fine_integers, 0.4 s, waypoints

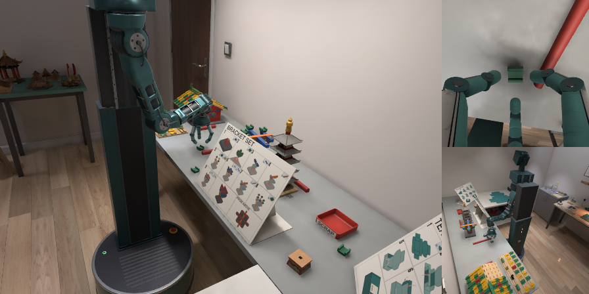R -93 364 61, 0 0 -100, 97 -24 0, 51, tips 0 -34 153, 29 17 152, -30 17 153. Base. Camera 1165 -235 729, -77 45 -45, 48 88 5
-9303,36440,6072,24669,19409,-11,5139,0,-3368,15252,2934,1694,15210,-2982,1722,15267,0,0,0

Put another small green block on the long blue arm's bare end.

-9244,36429,1827,24660,19406,-14,5162,0,-3336,15251,2982,1737,15205,-3039,1766,15263,-2,0,-4
